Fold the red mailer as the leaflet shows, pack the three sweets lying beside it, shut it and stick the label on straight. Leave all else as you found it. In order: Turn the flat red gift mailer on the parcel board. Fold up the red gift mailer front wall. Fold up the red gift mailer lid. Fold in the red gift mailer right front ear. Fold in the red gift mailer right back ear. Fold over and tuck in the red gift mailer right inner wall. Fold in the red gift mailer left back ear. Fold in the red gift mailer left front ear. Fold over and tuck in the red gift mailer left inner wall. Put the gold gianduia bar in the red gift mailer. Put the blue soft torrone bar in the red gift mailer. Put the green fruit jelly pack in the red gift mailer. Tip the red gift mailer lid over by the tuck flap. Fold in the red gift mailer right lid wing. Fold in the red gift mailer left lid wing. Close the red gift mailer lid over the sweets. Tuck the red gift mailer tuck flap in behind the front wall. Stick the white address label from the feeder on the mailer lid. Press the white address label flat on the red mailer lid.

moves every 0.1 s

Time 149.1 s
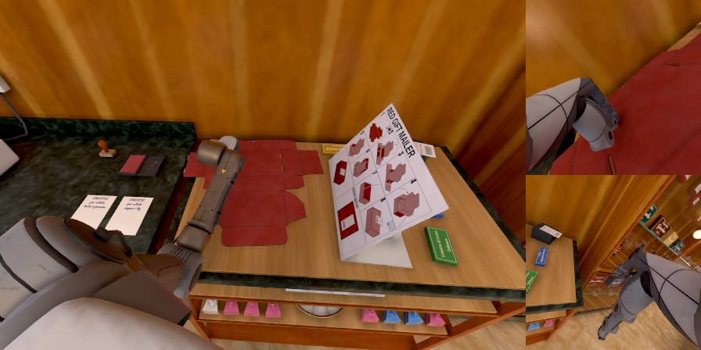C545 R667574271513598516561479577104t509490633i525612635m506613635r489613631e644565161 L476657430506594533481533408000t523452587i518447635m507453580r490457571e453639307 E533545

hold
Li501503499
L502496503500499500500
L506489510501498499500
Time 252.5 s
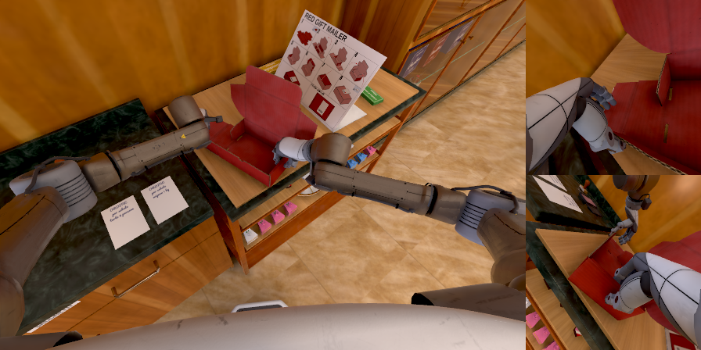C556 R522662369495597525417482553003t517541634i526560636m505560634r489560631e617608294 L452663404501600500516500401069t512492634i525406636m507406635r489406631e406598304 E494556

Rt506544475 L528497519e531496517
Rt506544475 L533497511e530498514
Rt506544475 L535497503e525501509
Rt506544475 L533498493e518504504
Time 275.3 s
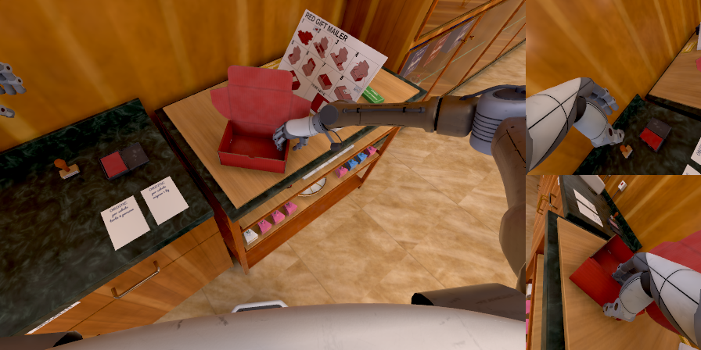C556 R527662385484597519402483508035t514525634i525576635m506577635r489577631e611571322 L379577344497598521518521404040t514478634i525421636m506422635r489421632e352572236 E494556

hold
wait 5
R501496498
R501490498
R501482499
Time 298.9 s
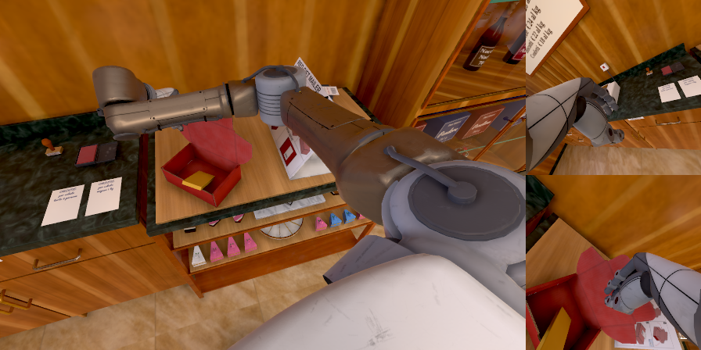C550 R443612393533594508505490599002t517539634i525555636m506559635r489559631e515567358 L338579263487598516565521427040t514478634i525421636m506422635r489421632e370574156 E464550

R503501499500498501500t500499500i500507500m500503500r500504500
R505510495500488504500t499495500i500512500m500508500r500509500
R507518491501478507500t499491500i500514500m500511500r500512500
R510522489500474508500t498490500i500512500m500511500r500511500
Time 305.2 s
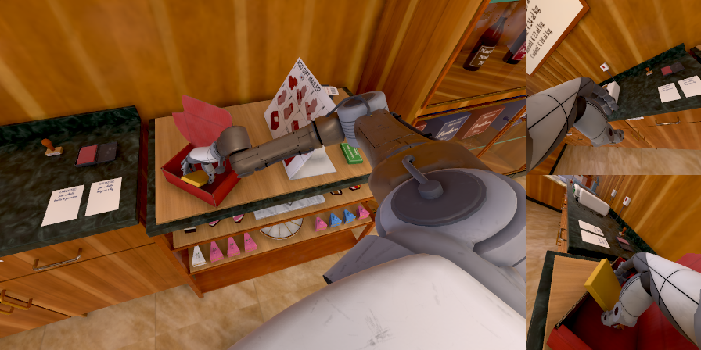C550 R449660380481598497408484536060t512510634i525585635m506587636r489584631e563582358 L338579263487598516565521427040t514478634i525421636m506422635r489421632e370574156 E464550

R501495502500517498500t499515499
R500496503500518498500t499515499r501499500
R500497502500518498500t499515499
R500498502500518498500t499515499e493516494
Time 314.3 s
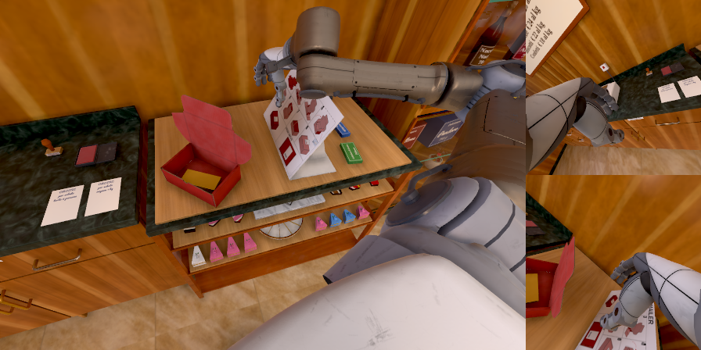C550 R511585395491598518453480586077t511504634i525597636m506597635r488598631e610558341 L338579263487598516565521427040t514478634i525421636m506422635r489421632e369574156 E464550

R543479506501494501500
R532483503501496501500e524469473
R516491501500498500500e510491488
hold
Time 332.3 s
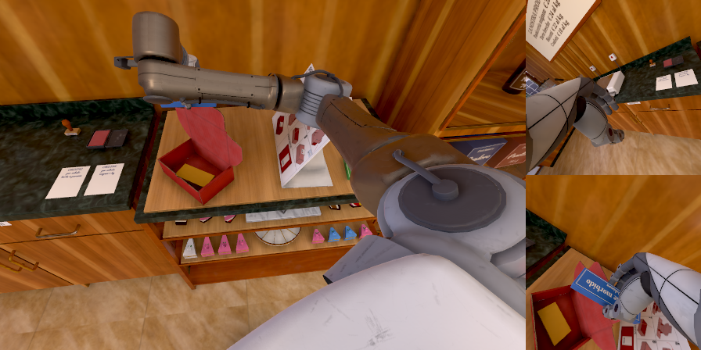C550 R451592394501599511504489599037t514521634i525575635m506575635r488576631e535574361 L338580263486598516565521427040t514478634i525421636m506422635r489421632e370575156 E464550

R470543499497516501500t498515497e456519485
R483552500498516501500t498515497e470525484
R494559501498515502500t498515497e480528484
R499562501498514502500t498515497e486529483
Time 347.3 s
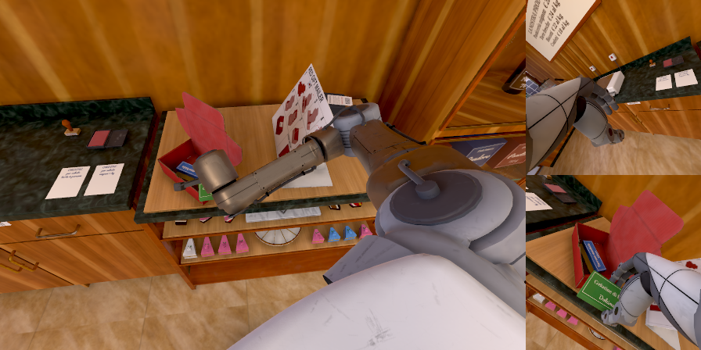C550 R467645359500600502485498599053t512512634i525581635m507581635r489581631e561588356 L338580263486598516565521427040t514478634i525421636m506422635r489421632e370575156 E464550

R442496511501526501500t500517498e420520493
R448497519501527501500t501517498e427513489
R458500529501528501500t501517498r500498500e438507488
R469502540501528501500t501517498e448501489
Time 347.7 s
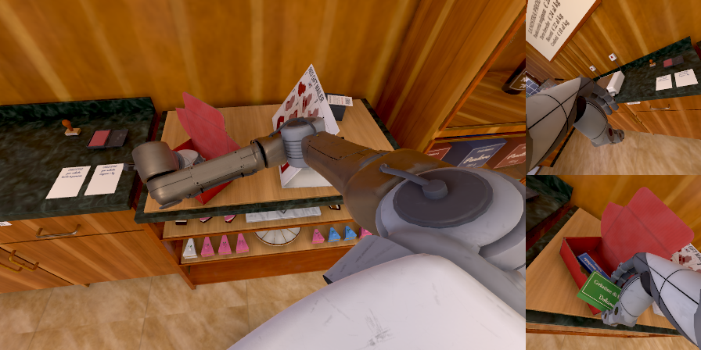C550 R448645366502600502520497598053t512512634i525581635m507581635r489581631e530594353 L338580263486598516565521427040t514478634i525421636m506422635r489421632e370575156 E464550

R481504550501524501500t501517498e460496491
R489507555502519501500t501516498e469492494
R496512551502512502500t501516498
R501518542501506502500t501516498
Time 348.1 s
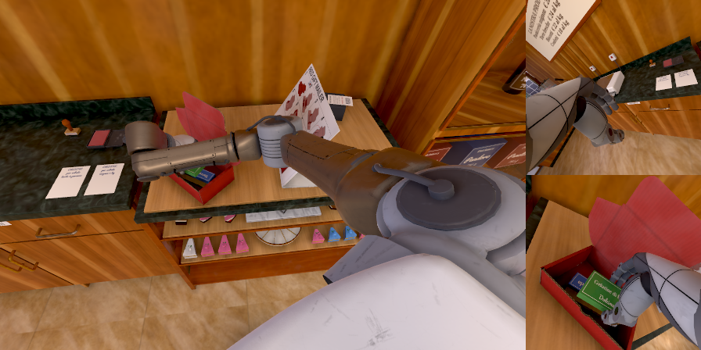C550 R441650389503600502546497589053t512512634i525581635m507581635r489582632e517591350 L338580263486598516565521427040t514478634i525421636m506422635r489421632e370575156 E464550

R504524529t501516499i498491499
R506528516t501516499
R505528507t501516498
R503524502t501517498
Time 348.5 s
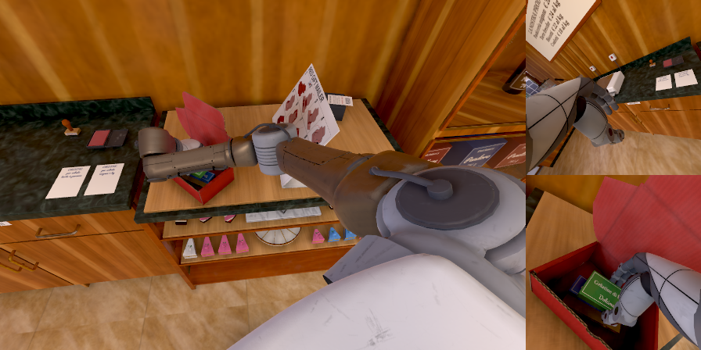C550 R442661395502600502547497588053t512512634i524581636m507581635r489581632e514594347 L338580263486598516565521427040t514478634i525421636m506422635r489421632e370575156 E464550

R503515501t501517498
Rt501516498r500497499
R502500500t501516498
Rt501516498
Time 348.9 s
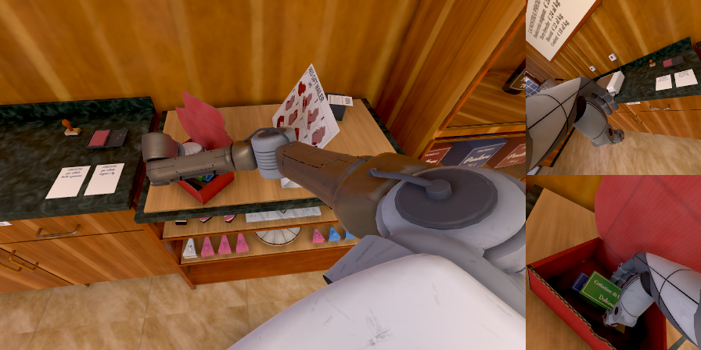C550 R442664396502600503547497588053t512512634i524581636m507581635r489581631e514596346 L338580263487598516565521427040t514478634i525421636m506422635r489421632e370575156 E464550

Rt501517498i500491498r500498500
Rt501517498
Rt500512499i500494499m500497499r500499500
Rt500503500i499498500m500499500r500499500
Rt500499500i499500500m500501500r500500499
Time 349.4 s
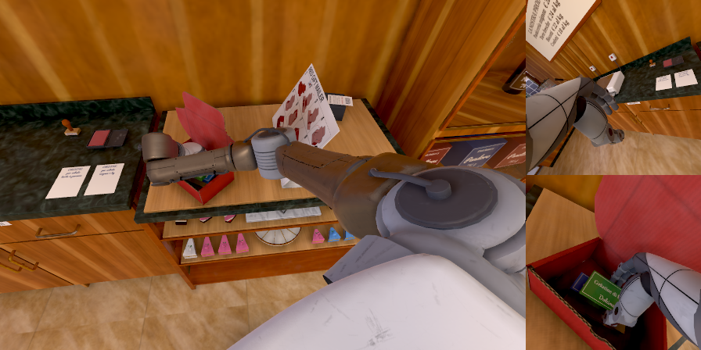C550 R442664396502600503547497588054t512511634i524581636m507582635r489582631e514596346 L338580263487598516565521427040t514478634i525421636m506422635r489421632e370575156 E464550

Ri499501500r500501500
Ri500501500m500501500
Rt500500499i500501500m500501500r500502500
Rt500497500i500503500m500503500r500503500
Rt499494500i500509500m500509500r500509500
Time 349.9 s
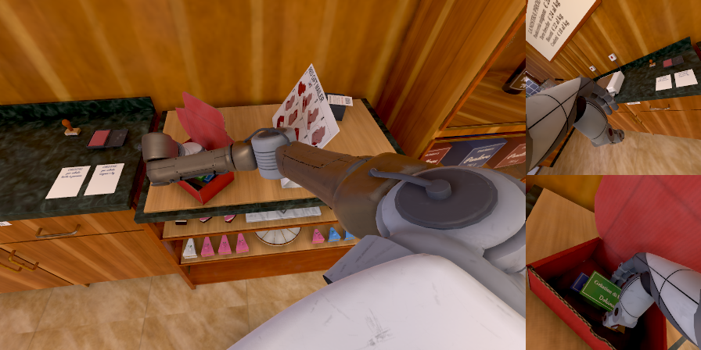C550 R442664396502600503547497588058t512509633i524584636m507584635r489584631e514596346 L338580263487598516565521427040t514478634i525421636m506422635r489421632e370575156 E464550

Ri500511500m500510500r500510500
Rt500498501i501507500
Rt500502501
hold
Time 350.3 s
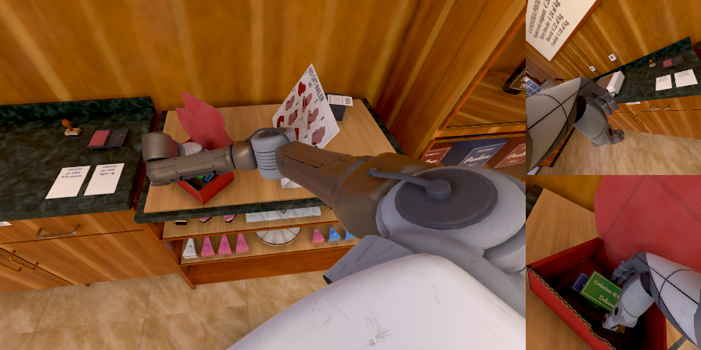C550 R442664396502600503547497588072t511505634i525593636m507594635r489594631e514596346 L338580263487598516565521427040t514478634i525421636m506422635r489421632e370575156 E464550

Rt500503500
hold
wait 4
R502495499
R501486499e499492504
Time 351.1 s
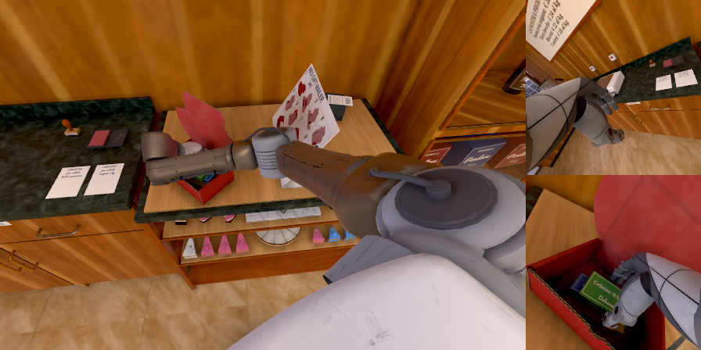C550 R442663395502600503547497588069t512508634i525593636m507594635r489594631e514596346 L338580263487598516565521427040t514478634i525421636m506422635r489421632e370575156 E464550

R500476499e499488507
R498464495e499485508
R496460492e497485507
R497474494
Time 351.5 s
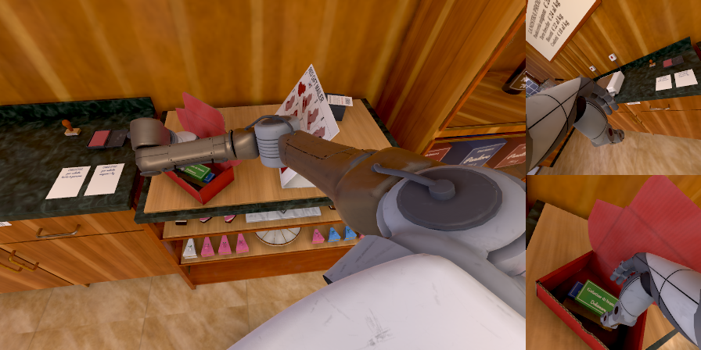C550 R440649393501600503547497588069t512508634i525593636m507594635r489594631e515591349 L338580263487598516565521427040t514478634i525421636m506422635r489421632e370575156 E464550

R500491498
hold
hold
hold
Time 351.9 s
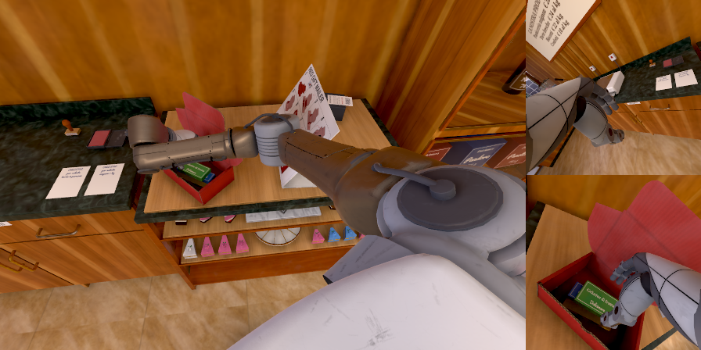C550 R440649393502600503547497588069t512508634i525593636m507594635r489594631e515590350 L338580263487598516565521427040t514478634i525421636m506422635r489421632e370575156 E464550

R502498499501498500500t500499500i500501500m499500500r500499500
R501492497501489500500t500502500i500498500m499496500r500496500
R500486495500479500500t501506500i500494500m500493500r500493500
R500483495500474500500t501509500i500491500m500490500r500490500
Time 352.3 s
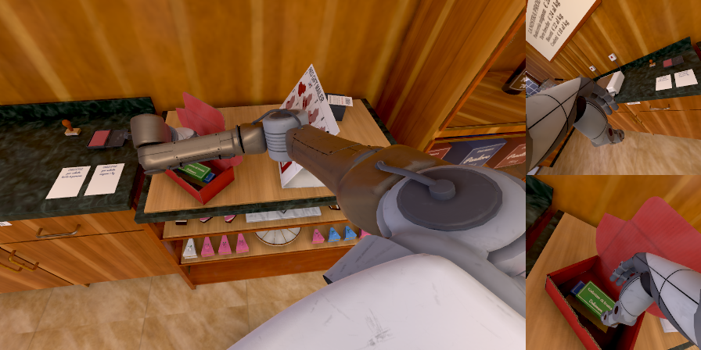C550 R440645392501600504528496596061t512512634i525589636m506588635r489588631e520588352 L338580263487598516565521427040t514478634i525421636m506422635r489421632e370575156 E464550

R501482495500473500500t502510500i500489500m500489500r500490500e525486514
R501482495499473500500t502510500i500489500m500489500r500489500e525485513
R500482495499473501500t502510500m500495500r500495500e525484512
R499483495500473501500t501508500i500494500m500495500r500495500e524485510
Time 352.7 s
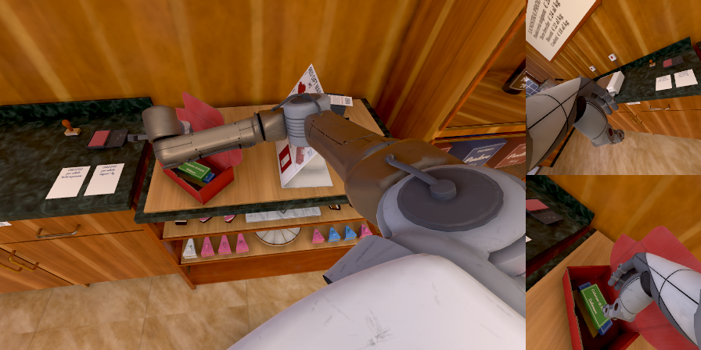C550 R439637390500600504487496599037t514524634i525577636m506577635r489577631e531582358 L338580263487598516565521427040t514478634i525421636m506422635r489421632e370575156 E464550

R499483495500473501500t501503500i500496500r500497500e523484509
R500482495500473500500m500499500
R500481495500472500500t500506499i500495499m500498499
R500482495499472501500t500501500i500499500m500499500
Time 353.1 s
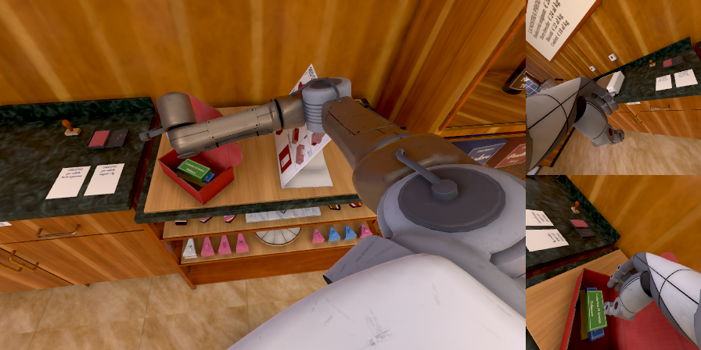C550 R438630388499600504449496586028t515529634i525572635m506574635r489574631e541575362 L338580263487598516565521427040t514478634i525421636m506422635r489421632e370575156 E464550

R500482496499473501500
R500482496499473501500i500502500
R500482496500473501500e513478505
R499482495500473501500e509475505
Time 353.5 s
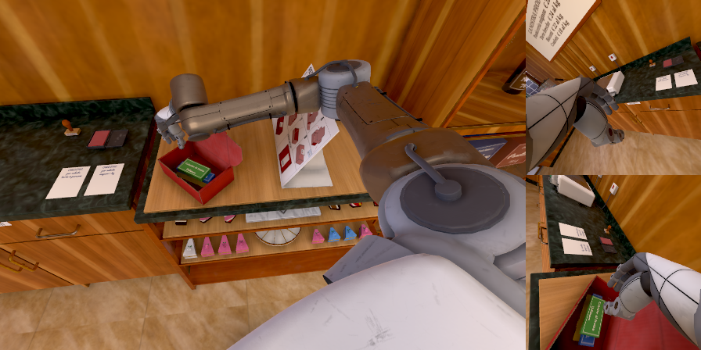C550 R437623386497600504419495558030t515527634i525574635m506574635r489574631e548567364 L338580263487598516565521427040t514478634i525421636m506422635r489421632e370575156 E464550

R499481495499473501500
R500481496499473501500
R500482496499473500500
R499482496500473500500
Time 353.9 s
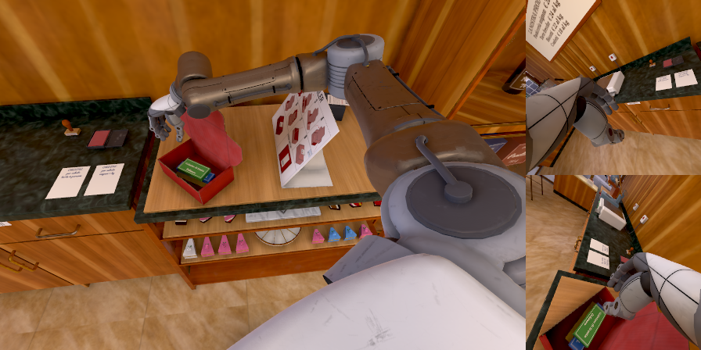C550 R436616384496600502402496521030t515527634i525574635m506574635r489574631e551556365 L338580263486598516565521427040t514478634i525421636m506422635r489421632e370575156 E464550

R499482496500473500500
R500482496499473500500
R499481495499473500500
R499481495499473500500
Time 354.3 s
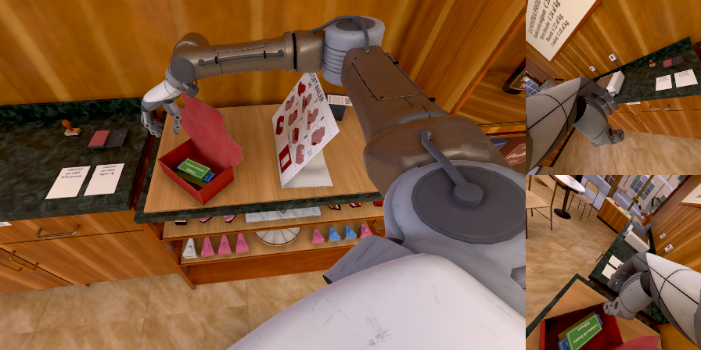C550 R436609382496600500402496481030t515527634i525574635m506574635r489574631e547549366 L338580263486598516565521427040t514478634i525421636m506422635r489421632e370575156 E464550

R499481495499473500500
R499482494499473500500
R499482494499473500500
R499482494499472500500
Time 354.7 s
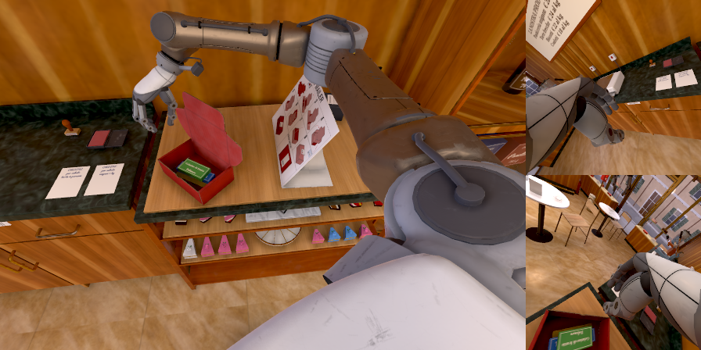C550 R435601380495600498417495444030t515527634i525574635m506574635r489574631e539549365 L338580263486598516565521427040t514478634i525421636m506422635r489421632e370575155 E464550

R499482494499472500500e463496496 Le499500502
R499482494499473500500
R499479494500473499500
R499475492500473499500
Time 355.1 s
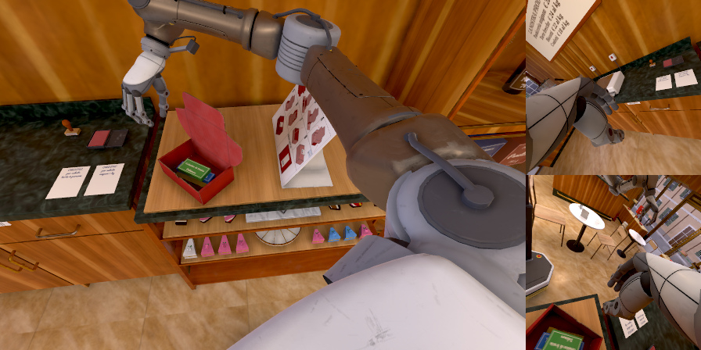C550 R434593378496600496446495416030t515527634i525574635m506574635r489574631e526547363 L338580262486598516565521427040t514478634i525421636m506422635r489421632e370575155 E464550

R498472491499474499500
R499481493499483499500
R501493496
hold
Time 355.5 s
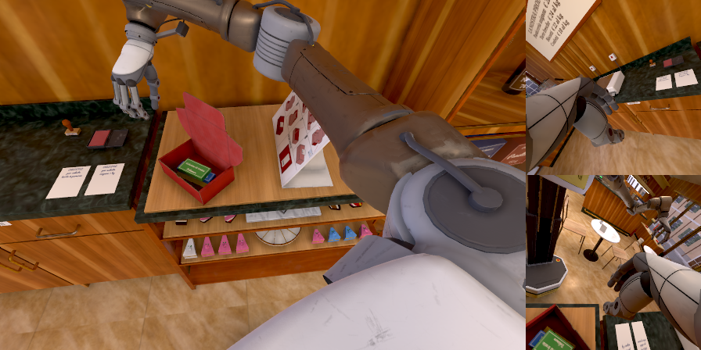C550 R433587376497600495464494407030t515527634i525574635m506574635r489574631e516544361 L338580263487598516565521427040t514478634i525421636m506422635r489421632e371575156 E464550

hold
R503499500
hold
B503500496
